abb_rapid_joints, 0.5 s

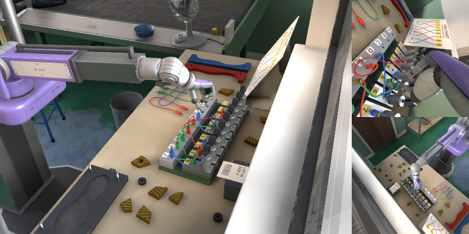R joints -3 96 213 33 -70 -88, 819 136 172, 36 -7 -93, 19 98 0, 6, tips 15 30 122, 15 65 122, 7 36 86, -8 31 78, -18 32 70. Torso joints 590. Base. Camera 1186 -884 962, -34 72 -61, 92 40 -4
MoveAbsJ [-3.1,96.2,213.4,33.3,-69.6,-87.9], vmax, fine, tool0;
g_MoveTo 5.5;
Set_thumb [15.0,30.2,122.3];
Set_index [15.4,65.1,122.5];
Set_middle [6.6,36.4,86.5];
Set_ring [-8.4,31.3,78.4];
Set_little [-18.4,32.3,70.2];
Set_torso [589.9];
Set_base [0.0,0.0,0.0];

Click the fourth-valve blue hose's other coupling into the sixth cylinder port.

MoveAbsJ [-4.6,94.9,211.7,34.8,-66.6,-93.4], vmax, fine, tool0;
g_MoveTo 5.7;
Set_thumb [15.2,30.3,122.3];
Set_index [14.9,65.7,122.7];
Set_middle [6.6,36.1,86.2];
Set_ring [-8.7,31.0,77.7];
Set_little [-18.2,32.3,70.4];
Set_base [0.1,-0.1,0.0];
